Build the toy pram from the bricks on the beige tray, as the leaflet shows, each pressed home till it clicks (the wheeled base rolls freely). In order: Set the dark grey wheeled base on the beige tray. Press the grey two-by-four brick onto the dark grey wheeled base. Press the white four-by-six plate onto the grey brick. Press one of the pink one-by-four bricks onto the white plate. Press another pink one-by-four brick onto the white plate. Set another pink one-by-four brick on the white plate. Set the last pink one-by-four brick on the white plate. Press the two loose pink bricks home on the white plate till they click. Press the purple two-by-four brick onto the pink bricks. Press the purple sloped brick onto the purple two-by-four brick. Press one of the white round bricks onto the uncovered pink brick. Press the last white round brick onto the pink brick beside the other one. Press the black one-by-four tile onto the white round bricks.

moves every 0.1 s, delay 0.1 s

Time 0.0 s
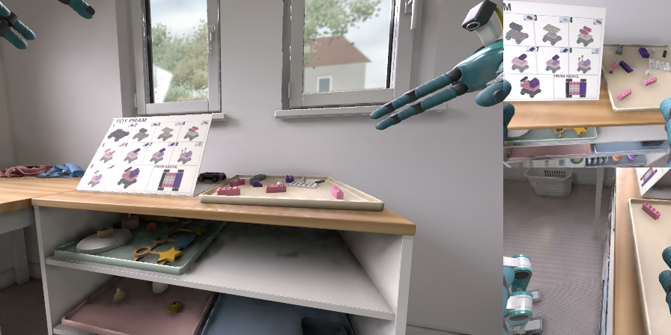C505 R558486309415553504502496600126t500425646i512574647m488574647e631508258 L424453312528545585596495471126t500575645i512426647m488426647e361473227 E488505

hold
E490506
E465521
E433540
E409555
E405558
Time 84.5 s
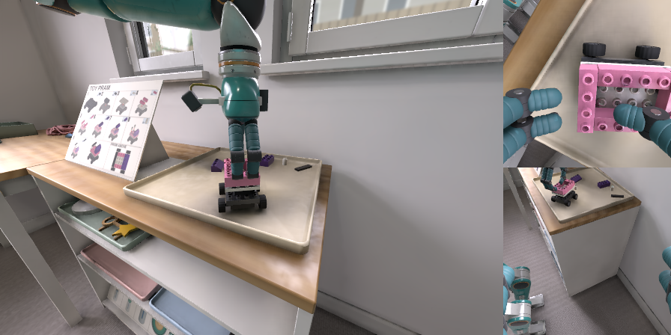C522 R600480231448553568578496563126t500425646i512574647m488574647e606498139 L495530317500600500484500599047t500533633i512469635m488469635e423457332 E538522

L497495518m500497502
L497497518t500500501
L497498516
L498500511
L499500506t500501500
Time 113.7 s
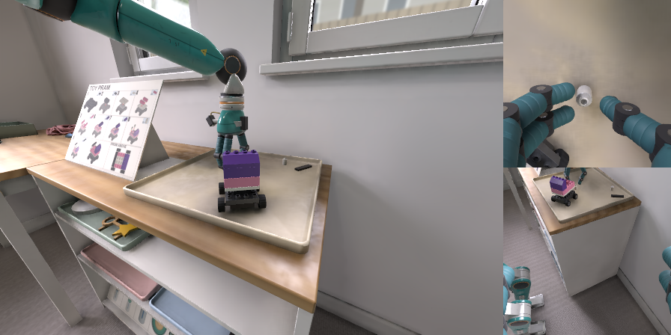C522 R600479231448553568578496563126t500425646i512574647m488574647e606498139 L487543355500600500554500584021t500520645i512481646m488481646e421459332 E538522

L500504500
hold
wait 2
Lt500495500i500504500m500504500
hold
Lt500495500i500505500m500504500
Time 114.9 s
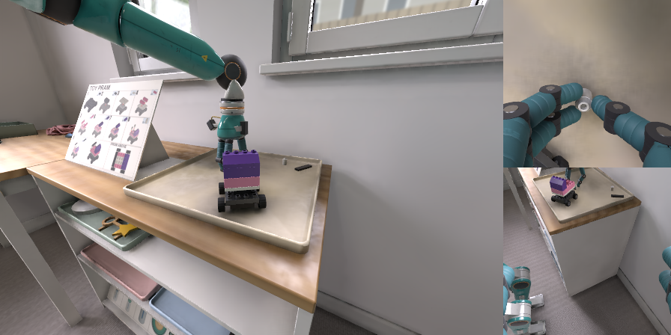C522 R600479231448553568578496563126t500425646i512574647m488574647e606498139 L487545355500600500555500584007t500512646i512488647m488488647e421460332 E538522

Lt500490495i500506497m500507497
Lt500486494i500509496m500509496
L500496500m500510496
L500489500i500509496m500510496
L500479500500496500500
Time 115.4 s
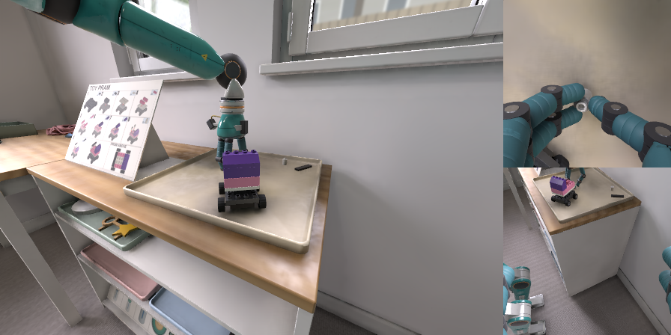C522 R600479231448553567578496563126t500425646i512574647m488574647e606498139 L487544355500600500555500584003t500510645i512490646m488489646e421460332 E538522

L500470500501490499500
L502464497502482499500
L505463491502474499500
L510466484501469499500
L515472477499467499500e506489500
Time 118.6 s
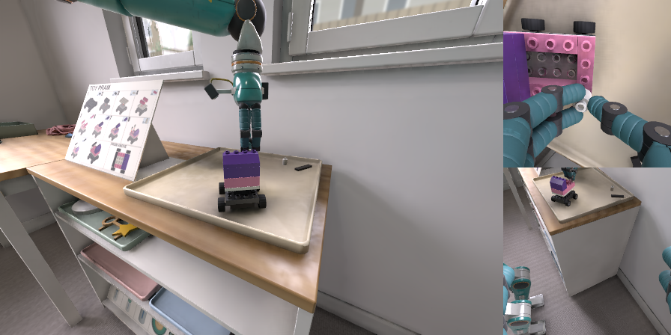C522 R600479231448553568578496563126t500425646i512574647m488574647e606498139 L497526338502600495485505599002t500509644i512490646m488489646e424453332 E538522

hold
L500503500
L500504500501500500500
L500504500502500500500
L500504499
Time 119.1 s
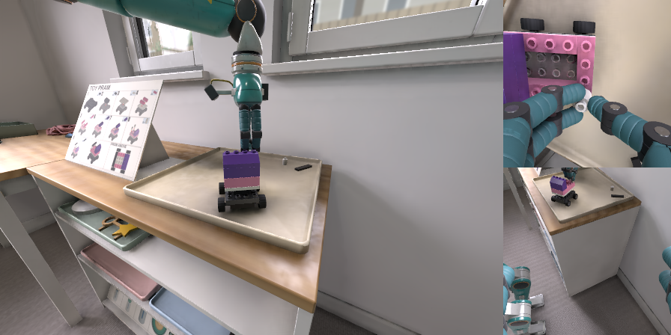C522 R600479231448553568578496563126t500425646i512574647m488574647e606498139 L497526338502600495485505599002t500509644i512490646m488489646e424453332 E538522

L500504500501500500500
L500505500
L500505500501500501500
hold
hold
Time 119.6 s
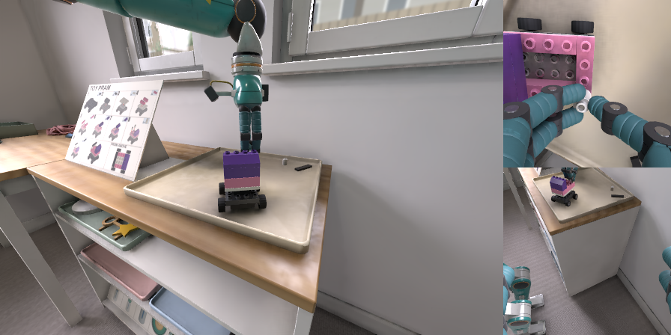C522 R600480231448553568578496563126t500425646i512574647m488574647e606498139 L497527338501600497485503599002t500509644i512491645m488490646e424453332 E538522

hold
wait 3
L499506500
L499507501499500500500
hold
L500506500500500500500
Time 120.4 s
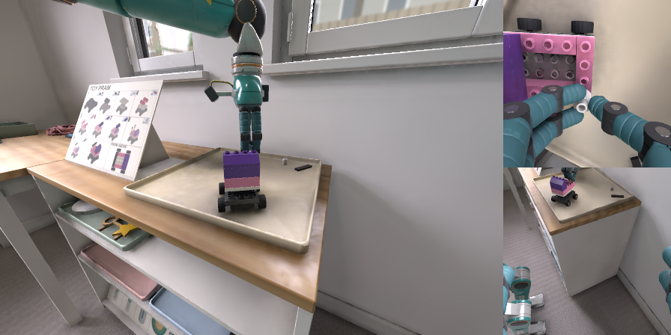C522 R600480231448553568578496563126t500425646i512574647m488574647e606498139 L497527338501600497485503599002t500510645i512491645m488490646e424453332 E538522

hold
hold
L500507501
L500507501500500501500
hold
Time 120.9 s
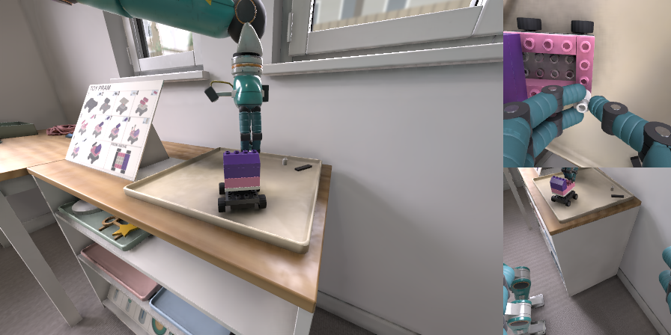C522 R600480231448553568578496563126t500425646i512574647m488574647e606498139 L497527338502600497485503599002t500510645i512491645m488490646e424454332 E538522

hold
L499507500
Lt500492496i500505498m500506498
L499503500t500497499i500502500m500502500
L499500500t500501500i500499500m500499500
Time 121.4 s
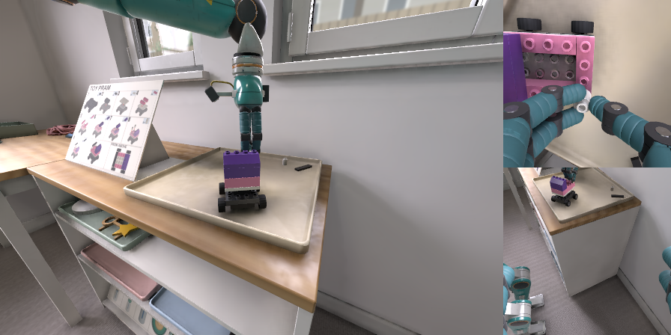C522 R600480231448553568578496563126t500425646i512574647m488574647e606498139 L497527338501600497485503599002t500510644i512491645m488490646e424454332 E538522

L499499501t500502500i500498500m500498500
L500499500t500503500i500496500m500497500
L500492500500500500500t500504500i500495500m500496500
L501484502501500499500t500507500i500492501m500494500
L506478509506499497500t500507500
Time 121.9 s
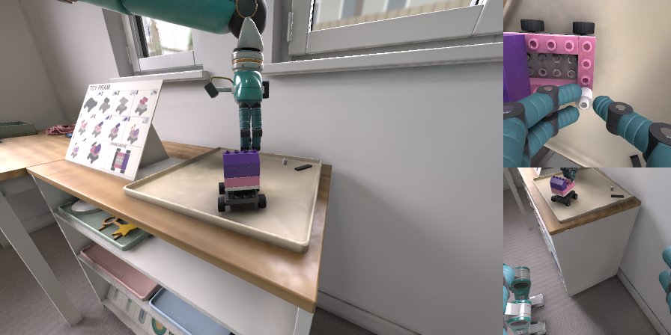C522 R600479231448553568578496563126t500425646i512574647m488574647e606498139 L497524338501600497485503599012t500515645i512486645m488485646e424453332 E538522

L512478516513499494500t500504500i500496501
L520484529521498489500
L527493539524496486500
L532499546518496488500e513504505
L534502549509496492500e526506509
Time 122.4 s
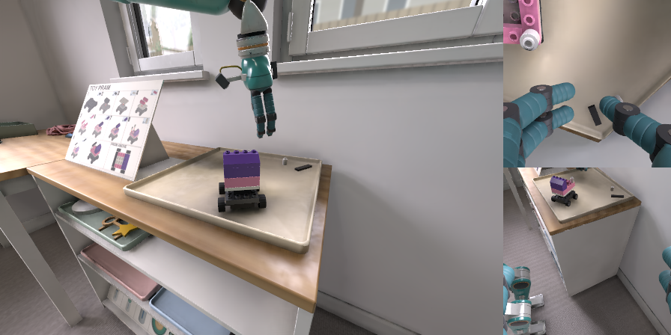C522 R600479231448553568578496563126t500425646i512574647m488574647e606498139 L509516356518594529478475594021t500520645i512481646m488481646e425452332 E538522

L534506550504496495500
L533511548501496498500
L526515539495496502500
L518519528488497507500
L514520522484498509500
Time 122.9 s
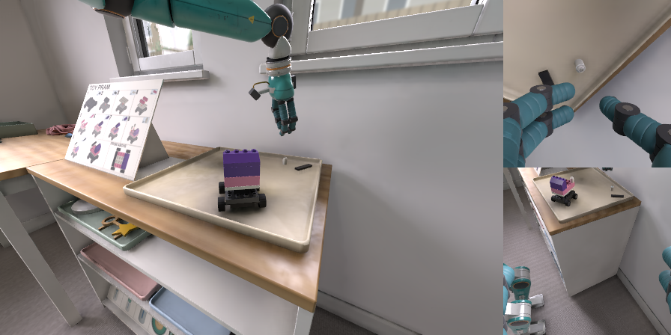C522 R600479231448553568578496563126t500425646i512574647m488574647e606498139 L523521377517595528472478593021t500520645i512481646m488481646e440456336 E538522

L512523516484498510500
L507527509484498510500
L503529504487499509500
L500525502493499505500
L500518501
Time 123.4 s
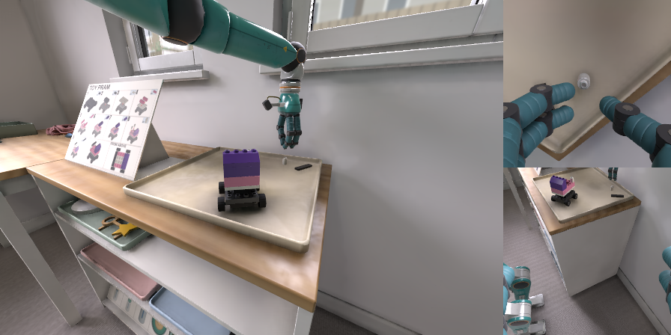C522 R600479231448553567578496563126t500425646i512574647m488574647e606498139 L527534382500600500471500596021t500520645i512481646m488481646e467466336 E538522

L499509500
hold
hold
L500501501500500500500
hold
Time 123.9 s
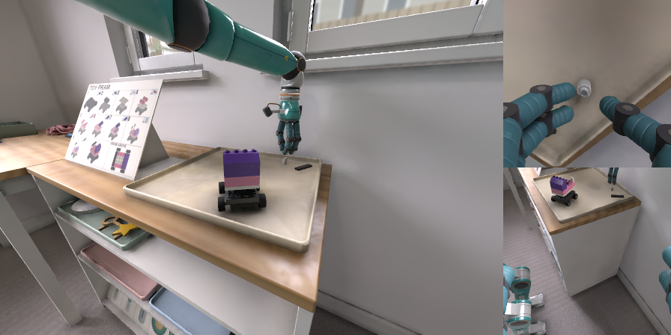C522 R600479231448553568578496563126t500425646i512574647m488574647e606498139 L527537382500600500471500596021t500520645i512481646m488481646e469469335 E538522

L500500500
L500501500
L501507499
L501513499
L500515499
L500513500
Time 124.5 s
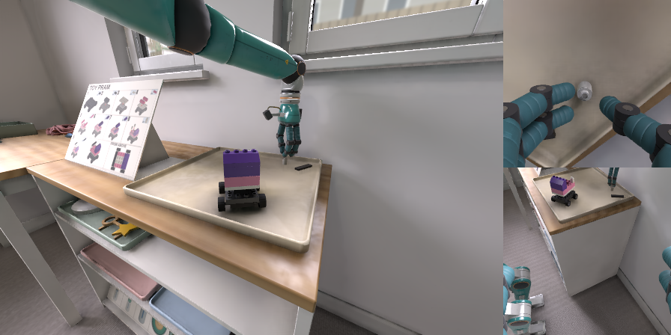C522 R600479231448553568578496563126t500425646i512574647m488574647e606498139 L527540382500600500471500596021t500520645i512481646m488481646e470471335 E538522

L500510500
L500507500
hold
L500501500
hold
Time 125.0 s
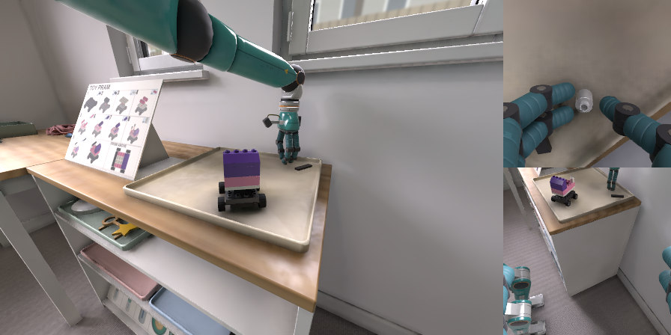C522 R600479231448553568578496563126t500425646i512574647m488574647e606498139 L527545382500600500471500596021t500520645i512481646m488481646e471473335 E538522

hold
Lt500496500i500504500m500504500
hold
Li500505500m500504500
Lt500496500i500505500m500504500
Li500505500m500504500
Lt500496500i500505500m500504500
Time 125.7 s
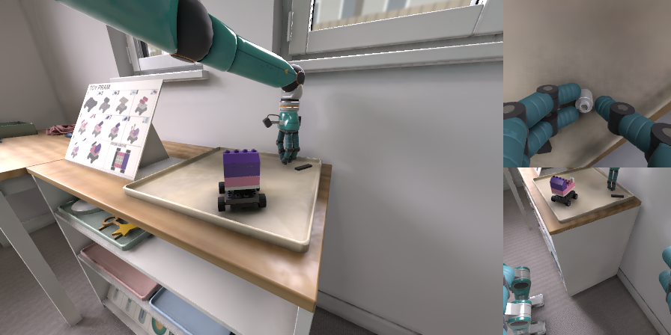C522 R600479231448553568578496563126t500425646i512574647m488574647e606498139 L527545382500600500471500596010t500514645i512488647m488486646e471473335 E538522

Lt500496500i500505500m500504500
Lt500501500i500501500m500499500
Lt500496498i500503498m500503498
Lt500491496i500507497m500507497
L500498500t500488495i500509496m500509497
L500489500m500509497
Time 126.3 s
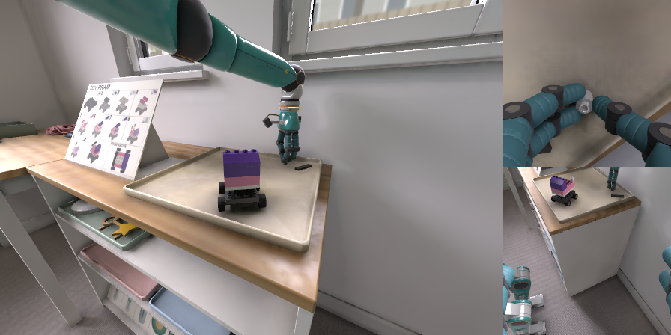C522 R600479231448553568578496563126t500425646i512574647m488574647e606498139 L527545382500600500471500596006t500512645i512491646m488488646e471473335 E538522

L500480500502500499500m500510496
L500475499508501495500t500490496i500505498m500511496
L499474498513501491500i500504499
L497473497515501490500
L492474491517501490500
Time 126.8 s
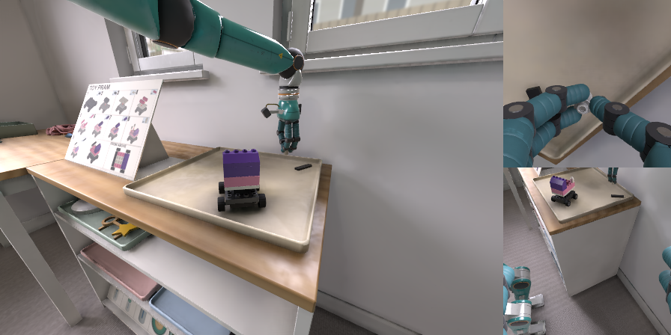C522 R600479231448553568578496563126t500425646i512574647m488574647e606498139 L527535382506599511471491595002t500510644i512494645m488488646e460466337 E538522

L487475485518502489500e448477498
L484476482519502489500
L478476473514503492500
L467478461506504498500
L458482453499504504500
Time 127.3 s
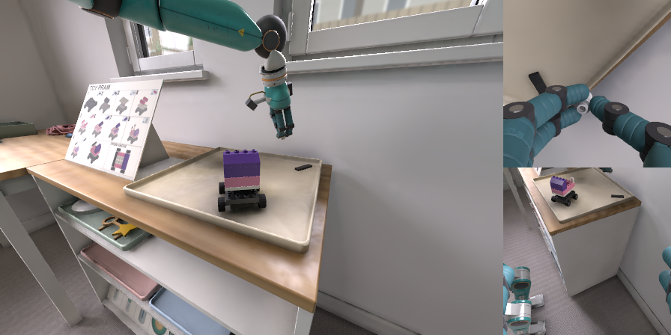C522 R600479231448553568578496563126t500425646i512574647m488574647e606498139 L520522374524588540470467590002t500510644i512494645m488488646e434456335 E538522

L455489450496504507500
L455495451488504510500m500512495e468485484
L456499453477504514500e480488488
L461503458472503516500e489492493
L467508465471503514500
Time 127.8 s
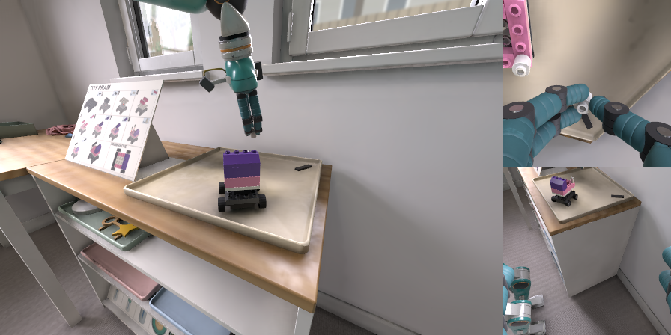C522 R600480231448553568578496563126t500425646i512574647m488574647e606498139 L496516349514596525480478595002t500510644i512494645m488488646e415448327 E538522

L477513475478502510500
L488517486
L495515493
L498507498499501501500
hold
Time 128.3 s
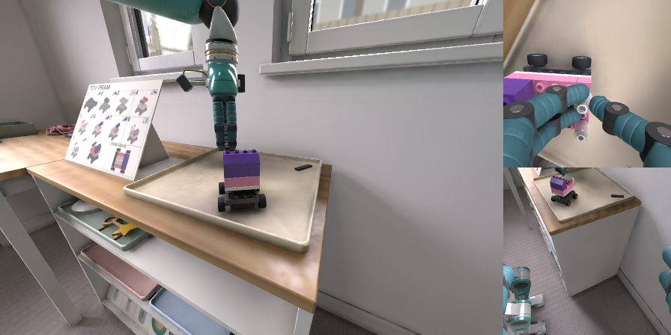C522 R600479231448553568578496563126t500425646i512574647m488574647e606498139 L485523336501600497484503599002t500510644i512494645m488488646e413449326 E538522

L500501500
hold
hold
L500502499
L500504499
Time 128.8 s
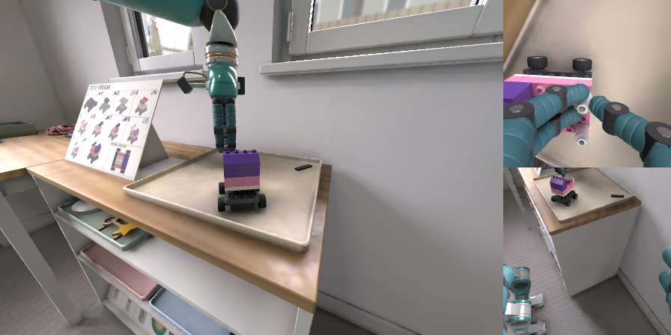C522 R600479231448553568578496563126t500425646i512574647m488574647e606498139 L485523336500600496485504599002t500510644i512494645m488488646e413449327 E538522

L500504500
L501503500i500503499m500513495
L500503500
L500503500
L500502500
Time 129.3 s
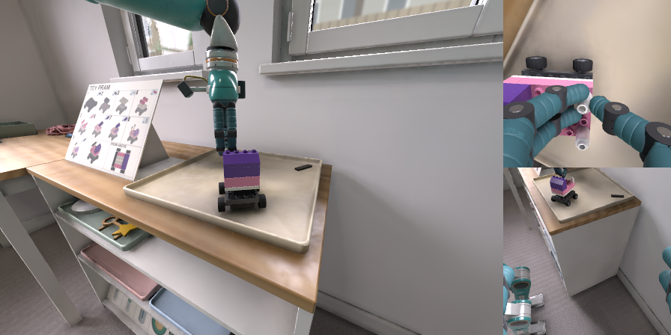C522 R600479231448553568578496563126t500425646i512574647m488574647e606498139 L485525336500600496485504599002t500510644i512493646m488488646e413450327 E538522

L500502500
hold
hold
L500503500501500500500
L500504500
L500504499502500500500
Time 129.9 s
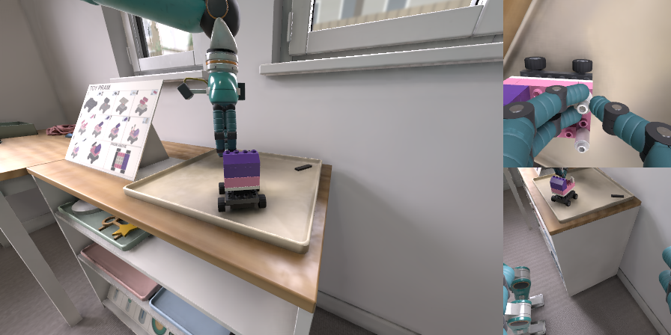C522 R600479231448553568578496563126t500425646i512574647m488574647e606498139 L485526336500600497485503599002t500510644i512494645m488488646e413450327 E538522

L500504499
L500504500501500500500
L500505501
hold
L500504500
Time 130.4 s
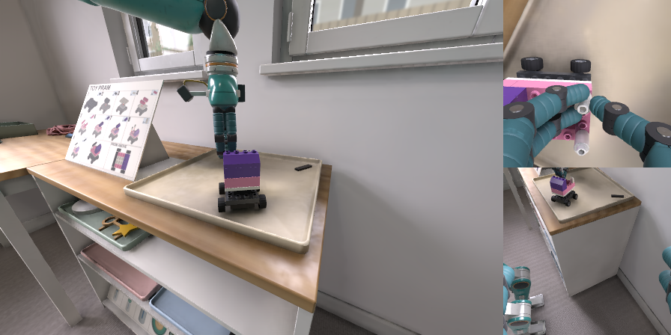C522 R600479231448553568578496563126t500425646i512574647m488574647e606498139 L485527336500600499485501599002t500510644i512494645m488488646e413450327 E538522

hold
hold
hold
L500502500t500493497i500501500m500510496
L500500500t500497499m500503499
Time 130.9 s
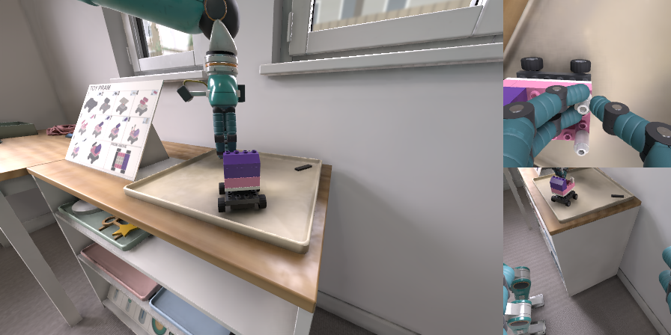C522 R600479231448553568578496563126t500425646i512574647m488574647e606498139 L485527336500600499485501599002t500511645i512494645m488488646e413450327 E538522

Lt500501500i500499500m500499500
L500500500t500502500i500498500m500498500
L501497499501500500500t500503500i500496500m500497500
L504494499t500504500i500495500m500496500
L509495500501499500500t500507500i500488501m500494500
L514497502m500496500
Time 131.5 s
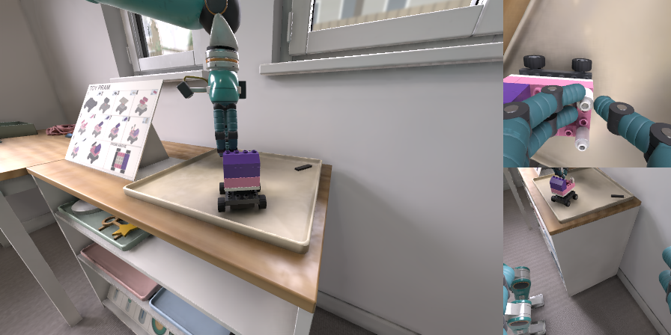C522 R600479231448553568578496563126t500425646i512574647m488574647e606498139 L486525336500600499485501599012t500515645i512489645m488484646e413450327 E538522

L518499503i500493501
L520500503
L518501503
L515502502
L509503502
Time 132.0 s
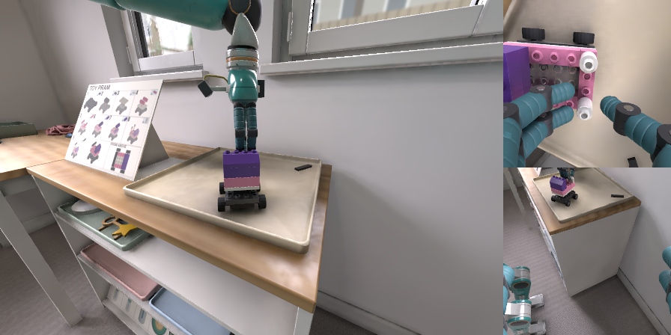C522 R600479231448553567578496563126t500425646i512574647m488574647e606498139 L495525337500600500484500599022t500520645i512481646m488481646e422451331 E538522

L504504502
L501503501
hold
hold
L501501500t500496500i500504500m500505500
hold
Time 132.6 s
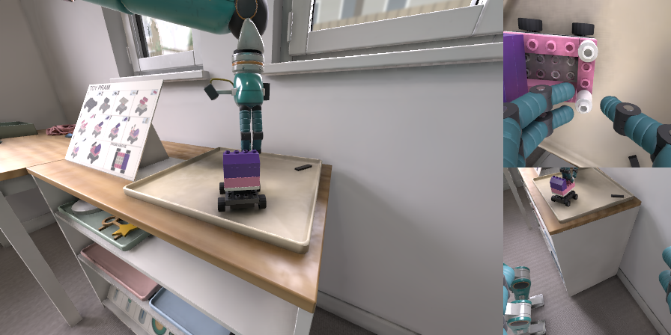C522 R600479231448553568578496563126t500425646i512574647m488574647e606498139 L497526338500600500484500599022t500520645i512481646m488481646e424452332 E538522

Li500505500
Lt500496500i500505500m500505500
Li500505500m500505500
Lt500496500i500505500m500505500
Lt500496500i500505500m500502500
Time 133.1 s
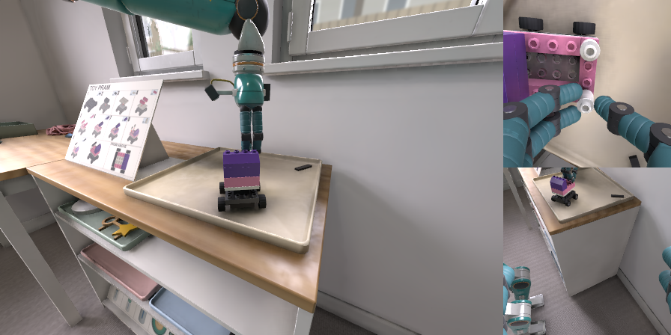C522 R600479231448553568578496563126t500425646i512574647m488574647e606498139 L498526338500600500484500599009t500515645i512488647m488488647e424453332 E538522

Lt500501500i500505500m500499500
Li500505500
Lt500495498i500503498m500505498
Lt500490496i500504497m500508497
L500498500t500493498i500502498m500506498
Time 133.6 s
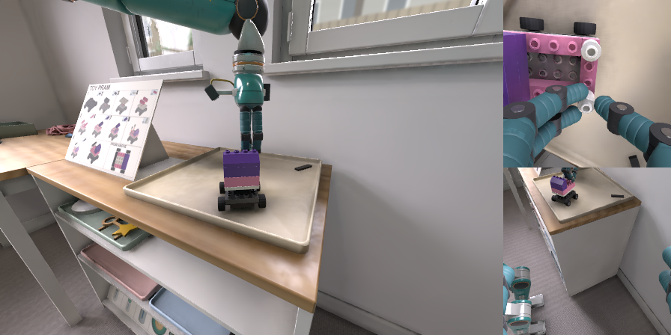C522 R600479231448553568578496563126t500425646i512574647m488574647e606498139 L498526338500600500484500599006t500514645i512493646m488488647e424453332 E538522

L500497500t500493498i500504499m500507498
L501497500t500493497i500504498m500508497
Lt500492497i500505498m500509497
L500499500
hold
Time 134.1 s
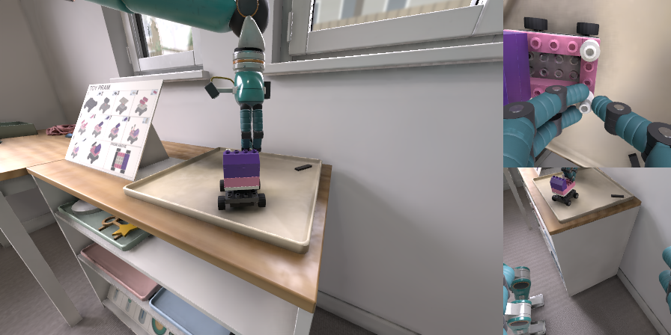C522 R600479231448553568578496563126t500425646i512574647m488574647e606498139 L498525338500600500484500599004t500512645i512493646m488488647e424452332 E538522

hold
hold
L500502500
L500503500
L500503500
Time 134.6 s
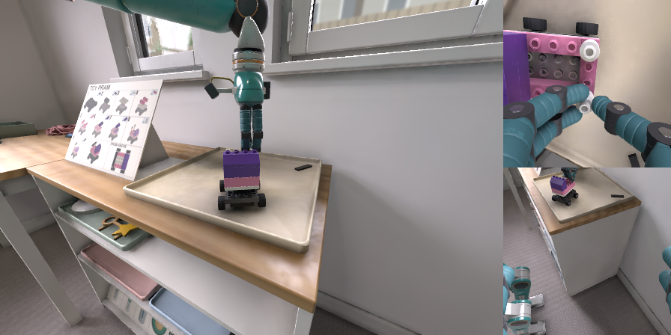C522 R600479231448553568578496563126t500425646i512574647m488574647e606498139 L498526338500600500484500599004t500512645i512494646m488489647e424452332 E538522

L500502500
hold
L500501500
hold
hold
Lt500496498i500502499m500505498
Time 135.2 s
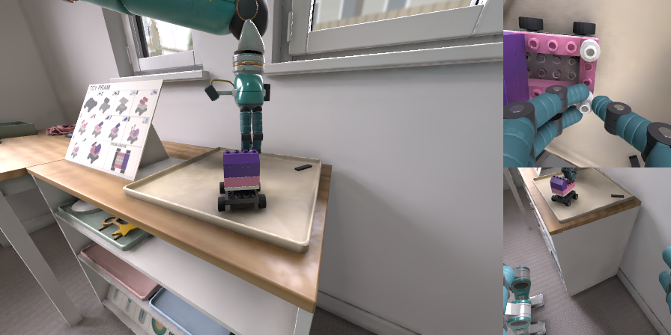C522 R600479231448553568578496563126t500425646i512574647m488574647e606498139 L498526338500600500484500599004t500513645i512494646m488489647e424453332 E538522

Lt500499500i500500501m500501500
Lt500502500i500498500m500498500
Lt500503500i500497500m500497500
Lt500504500i500496500m500496500
Lt500506500i500489500m500493500
